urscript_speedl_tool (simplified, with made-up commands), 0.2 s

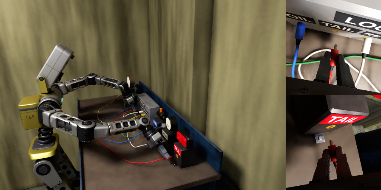R 94 646 903, 56 67 -49, 21 -68 -70, 12. L -96 641 1520, 33 94 10, 29 0 -96, 12. Base. Camera 699, -1 33 94, 100 4 0

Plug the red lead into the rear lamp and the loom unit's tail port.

right: speedl(in_tool([0.005, 0.001, 0.004, 0.00, 0.00, 0.00]), a=5)
right: rq_move(255)
left: speedl(in_tool([0.003, 0.001, 0.002, 0.00, 0.00, 0.00]), a=5)
left: rq_move(255)
set_base([0.000, 0.000, 0.00])
